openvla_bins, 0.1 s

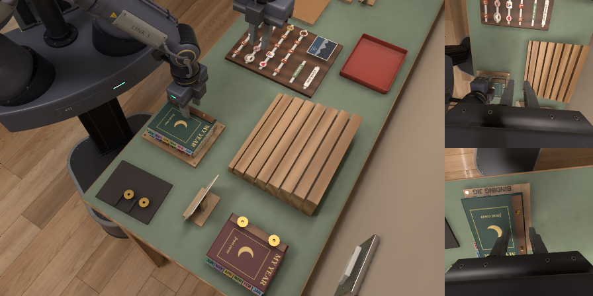R -84 -109 955, 1 49 87, 53 -74 41, 39. L 81 -235 778, 1 49 87, 85 46 -27, 18. Base. Camera 1654, -1 -49 -87

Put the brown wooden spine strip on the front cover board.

119 138 120 127 127 127 90 128 128 128 128 129 127 42 128 128 128
